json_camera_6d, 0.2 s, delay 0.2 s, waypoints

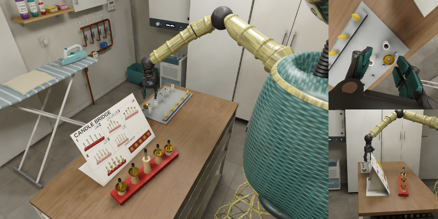R -94 -95 1481, 2 80 60, -100 -3 8, 62. Base. Camera 947, -1 -80 -60
{"arm": {"position": [-0.094, -0.095, 1.481], "rotation": [-0.082, 0.600, -0.796, -0.996, -0.033, 0.078], "gripper": 0.062}, "base": [0.000, 0.000, 0.000]}

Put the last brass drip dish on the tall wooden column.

{"arm": {"position": [-0.130, -0.098, 1.532], "rotation": [-0.138, 0.602, -0.786, -0.990, -0.069, 0.121], "gripper": 0.062}, "base": [0.000, 0.000, -0.001]}
